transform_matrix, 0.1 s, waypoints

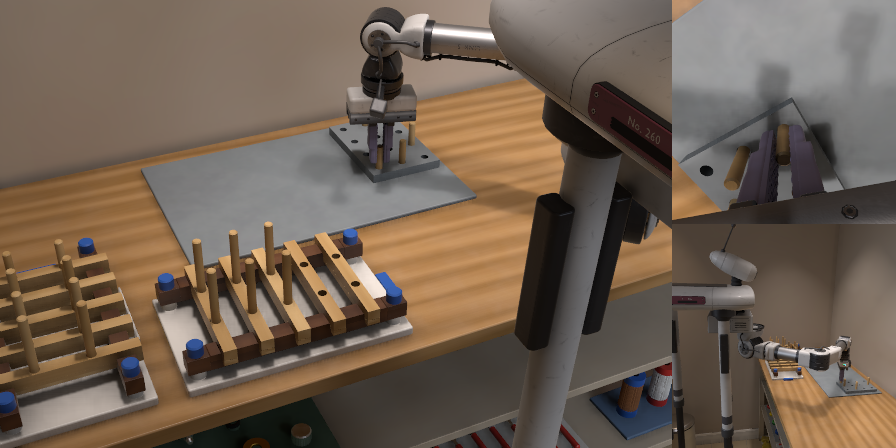R 770 44 51, 0 0 -100, 27 96 0, 11. Base. Camera -469 652 855, 76 -32 -57, -39 -92 0
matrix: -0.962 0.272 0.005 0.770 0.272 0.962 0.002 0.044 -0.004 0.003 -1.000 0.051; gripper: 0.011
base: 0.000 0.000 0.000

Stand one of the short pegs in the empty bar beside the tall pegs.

matrix: -0.965 0.261 0.000 0.770 0.261 0.965 -0.002 0.044 -0.001 -0.002 -1.000 0.055; gripper: 0.000
